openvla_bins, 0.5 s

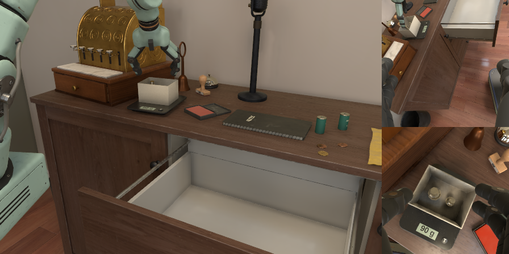R -115 -196 1135, 4 59 80, 100 -8 1, 94, tips 0 -62 176, 15 55 178, -15 55 178. L -591 -241 842, 75 54 37, -10 65 -76, 152, tips 0 92 177, 15 -91 178, -15 -91 178. Camera 645, 0 -92 -39

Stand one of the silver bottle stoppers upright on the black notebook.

127 121 122 127 70 93 97 128 139 128 128 114 128 128 114 128 128 128 128 128 128 128 255 128 128 128 128 128 128 128 128 128
